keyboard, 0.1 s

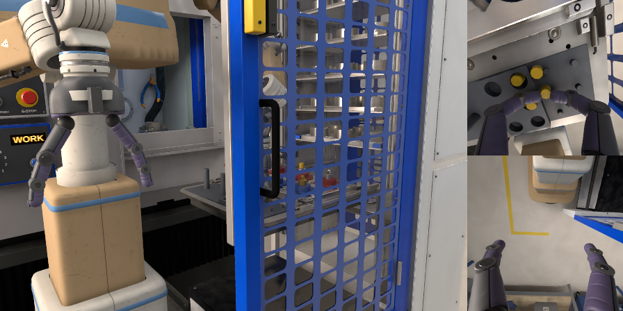R -192 121 471, 0 100 0, 81 0 59, 126, tips 0 -74 146, 0 74 147. L 65 289 924, 0 100 0, 37 0 -93, 12, tips 0 15 130, 0 -13 130. Base. Camera 304, 0 17 99, 100 2 0

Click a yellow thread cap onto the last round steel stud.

L> x12
